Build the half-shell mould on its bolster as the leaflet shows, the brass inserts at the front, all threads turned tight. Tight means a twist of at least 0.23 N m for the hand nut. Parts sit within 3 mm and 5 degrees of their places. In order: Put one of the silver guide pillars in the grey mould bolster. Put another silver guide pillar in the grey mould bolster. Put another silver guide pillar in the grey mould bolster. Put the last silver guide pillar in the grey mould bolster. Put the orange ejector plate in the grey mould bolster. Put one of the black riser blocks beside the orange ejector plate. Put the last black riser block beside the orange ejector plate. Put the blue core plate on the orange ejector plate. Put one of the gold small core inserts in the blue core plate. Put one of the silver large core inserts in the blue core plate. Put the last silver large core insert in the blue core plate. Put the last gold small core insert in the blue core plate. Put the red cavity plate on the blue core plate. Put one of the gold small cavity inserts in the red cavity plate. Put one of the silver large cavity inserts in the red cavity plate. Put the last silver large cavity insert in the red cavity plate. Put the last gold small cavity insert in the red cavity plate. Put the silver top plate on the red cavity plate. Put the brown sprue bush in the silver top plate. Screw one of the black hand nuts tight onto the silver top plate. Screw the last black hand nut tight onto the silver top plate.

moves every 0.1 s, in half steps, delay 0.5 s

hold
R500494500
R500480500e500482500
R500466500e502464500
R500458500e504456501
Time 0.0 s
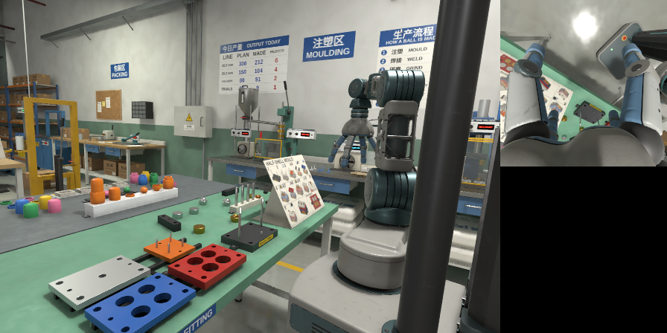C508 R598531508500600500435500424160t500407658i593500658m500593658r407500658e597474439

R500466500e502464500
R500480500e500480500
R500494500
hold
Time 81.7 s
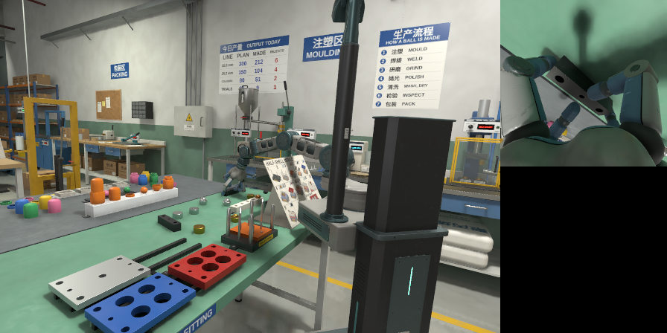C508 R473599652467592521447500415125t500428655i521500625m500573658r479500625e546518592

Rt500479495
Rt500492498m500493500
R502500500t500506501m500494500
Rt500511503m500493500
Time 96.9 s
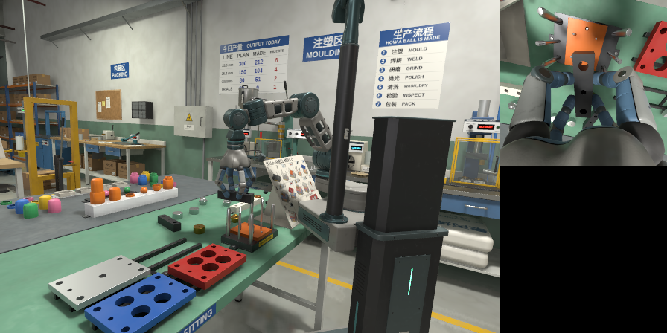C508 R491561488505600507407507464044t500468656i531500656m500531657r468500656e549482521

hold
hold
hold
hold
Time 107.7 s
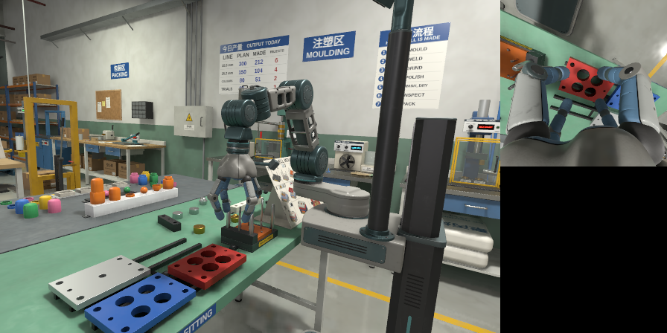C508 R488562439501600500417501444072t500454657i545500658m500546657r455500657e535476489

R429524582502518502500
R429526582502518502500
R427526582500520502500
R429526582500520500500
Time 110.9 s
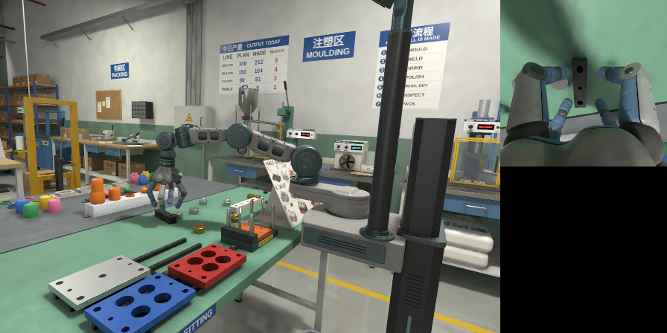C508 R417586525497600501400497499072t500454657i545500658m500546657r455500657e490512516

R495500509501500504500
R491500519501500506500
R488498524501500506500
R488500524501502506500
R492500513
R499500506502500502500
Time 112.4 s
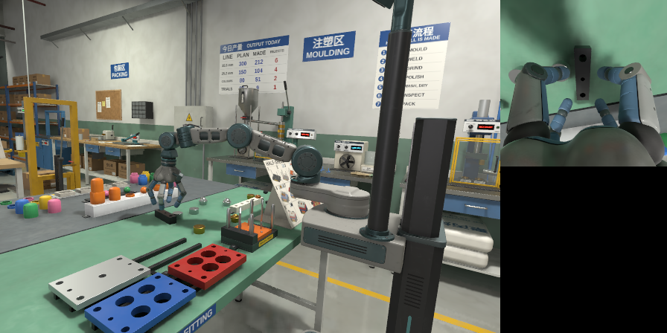C508 R415586530492600502400492499072t500454657i545500658m500546657r455500657e491513518

R500526500500500500500
Rt500498502
hold
Rt500496503
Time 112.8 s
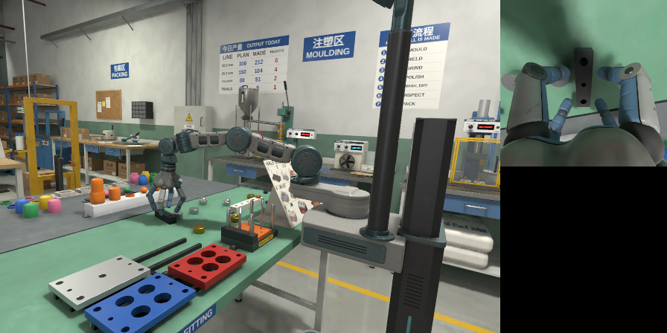C508 R415594530493600502400493499071t500455657i545500658m500546657r455500657e490517519

Rt500495503
R493518503t500494503
R495510503t500493503
R496492501
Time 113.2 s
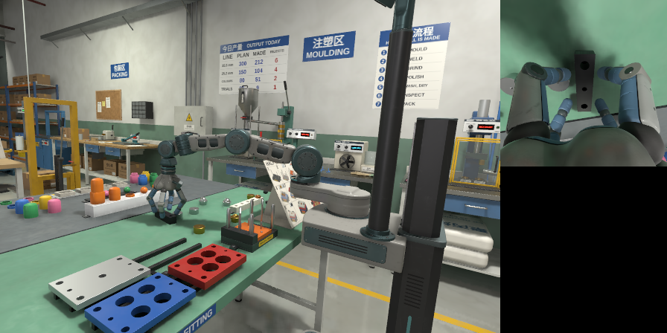C508 R415594530495600502400495499069t500458656i545500658m500546657r455500657e489518518

R498470502t500494502
R498454502t500498500
R500458502t500502499
R498476500t500503498
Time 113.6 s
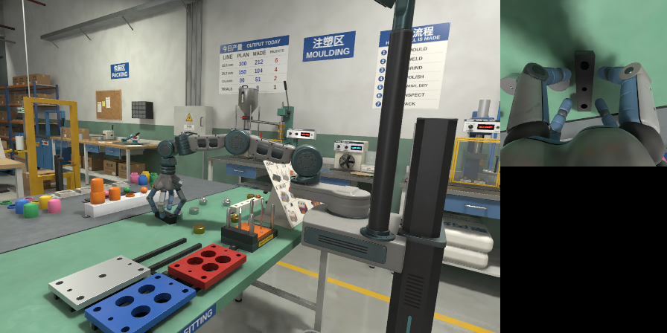C508 R415594530495600502400495499070t500457657i545500658m500546657r455500657e489518518

hold
hold
Rt500501500
hold
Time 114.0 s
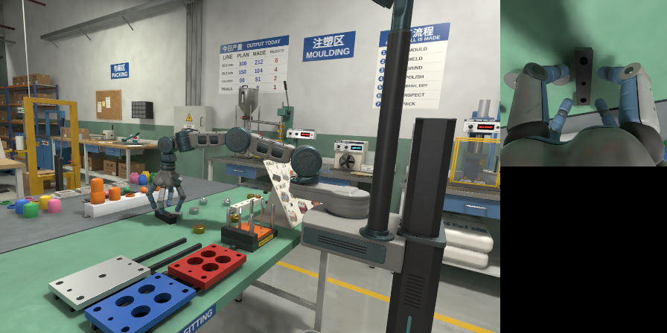C508 R415587531493600502400493499075t500451659i545500658m500546657r455500657e490514518

R502502498
R505508495498500498500
R510520489499500496500
R510536489499500494500
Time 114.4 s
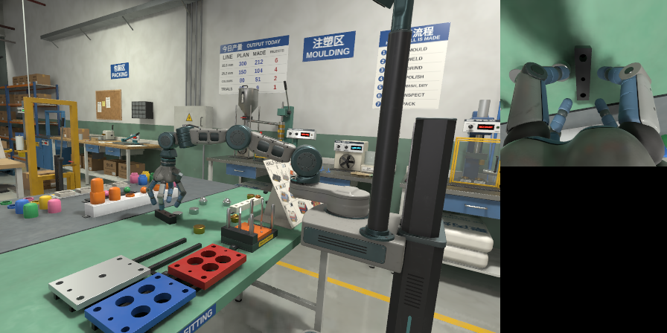C508 R415586531493600502400493499072t500455657i545500658m500546657r455500657e490514518

R507546491
R503544496
R502534498
R502518500
R500506500
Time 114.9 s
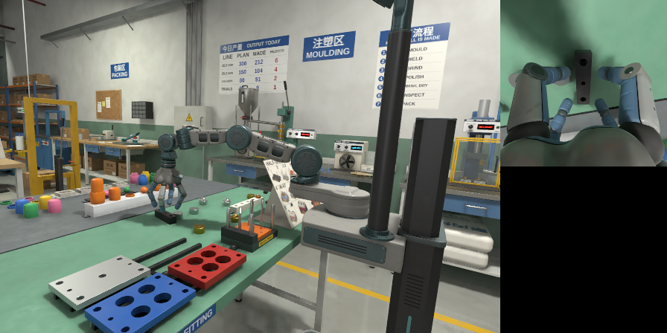C508 R416590529496600501400496499072t500455657i545500658m500546657r455500657e490515518

hold
hold
hold
Rt500512500i488500500m500489500r512500500
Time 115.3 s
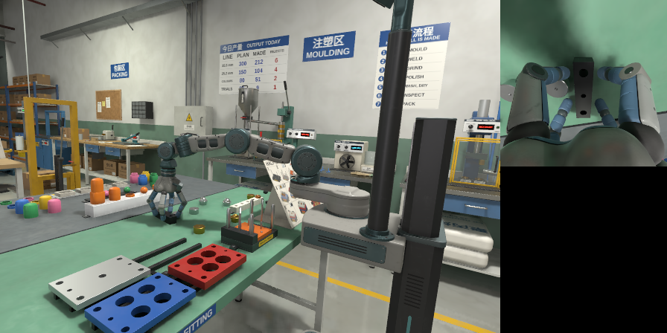C508 R417597528497600501400497499072t500455657i545500658m500546657r455500657e489517518

hold
Rt500512500i487500500m500488500r512500500
Ri494500500m500490500r505500500
Rt500499500i499500500m500495500r501500500
Rt500505498i491500497m500494498r508500497
Rt500514494i479500491m500482492r521500491
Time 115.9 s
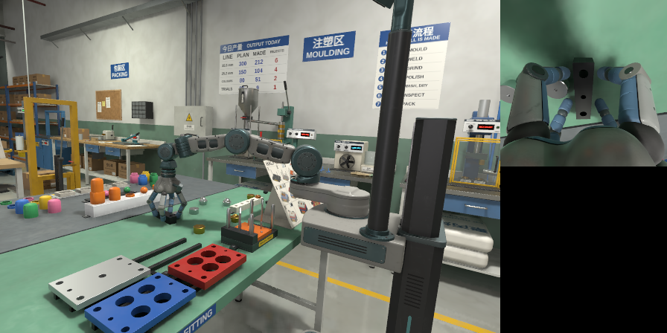C508 R417597528496600501400496499056t500463658i538500658m500539657r462500658e489518518

Rt500522490i468500484m500471485r532500484
R500492500t500522490i467500483m500469484r533500484
R502480498
R513464494e513480506
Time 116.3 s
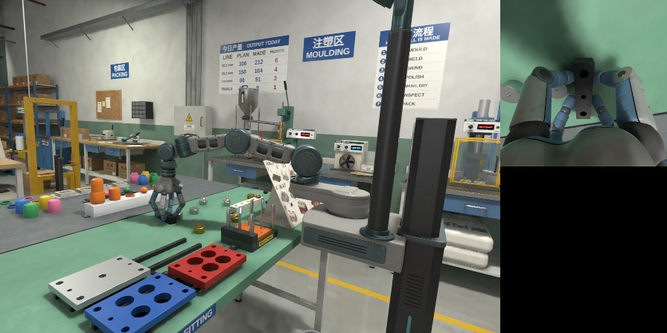C508 R417597528496600501400496499047t500467658i533500658m500533658r466500657e489517518

R536448487500498500500e535448509
R562442479500496500500
R585450471500496500500
R599462463498494498500
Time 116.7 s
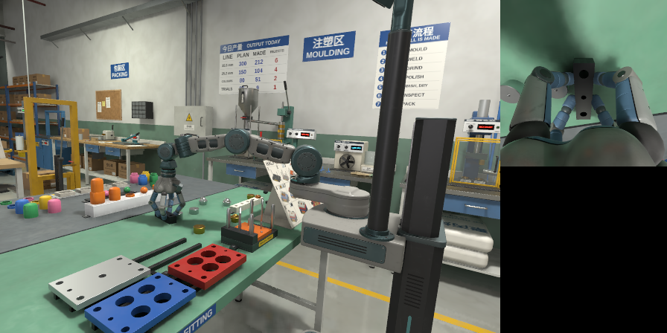C508 R417596528496600501400496499043t500469656i532500657m500531657r468500657e489517518

R603468463498494498500
R603468463500494498500
R603466461500494498500
R603466461498492498500
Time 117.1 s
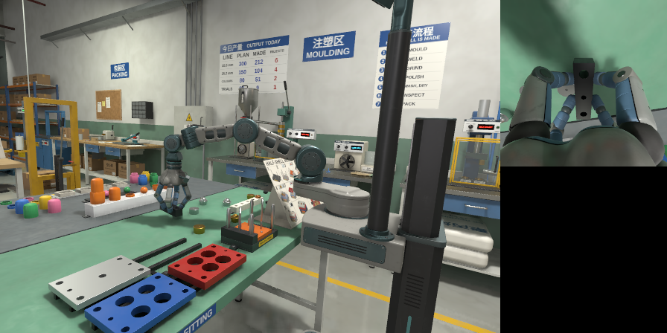C508 R428586524496600501400496497043t500469656i532500657m500531657r468500657e500503519

R601466463498492498500
R601466463500494500500e591458500
R601466463500494498500e589460500
R603466463498494498500e587460501
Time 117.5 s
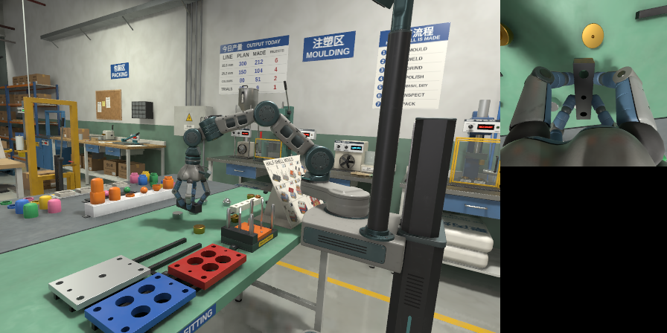C508 R452578515496600501400496492043t500469656i532500657m500531657r468500657e518487519

R599468463498494498500
R601466465500494498500
R604464471500492498500
R605466486500492498500
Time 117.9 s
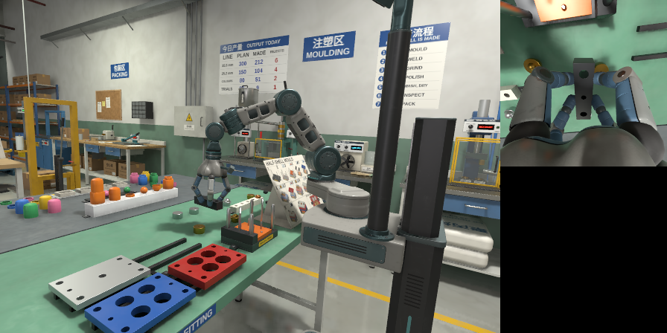C508 R473572507496600501401496487043t500469656i532500657m500531657r469500657e537477519

R605466502498494498500
R599468517498494498500
R587470524500494498500i468499483m500470484r531499484
R565480522500496498500i468499483r531499484
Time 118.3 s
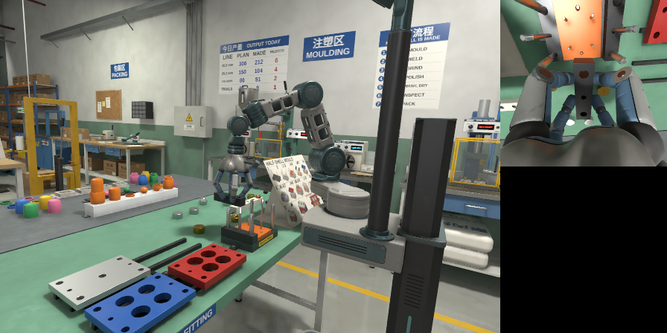C508 R491566501496600501402496483043t500469656i532500657m500531657r469500657e556470520

R540494514i468499483r531499484
R517502507i468499484r531499485
R504502501i468499484r531499485
Ri468499484r531499485
